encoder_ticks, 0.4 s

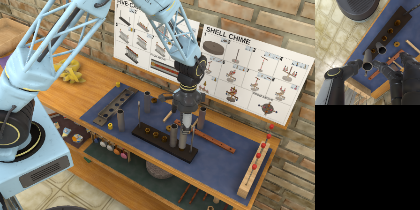R joints 26 35 19 118 -28 34 -43, 623 -116 201, -6 -7 -100, 53 84 -9, 24, tips 0 -25 175, 30 97 176, 0 22 177, -30 99 175. Torso joints 593. Camera 79 -702 1078, 42 58 -70, 82 -57 1
2339,2448,2267,3385,1731,2437,1556,24,0,-25,175,30,97,176,0,22,177,-30,99,175,593

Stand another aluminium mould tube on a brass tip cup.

2293,2486,2236,3362,1734,2418,1633,9,0,-13,171,30,98,175,0,3,170,-30,99,175,593
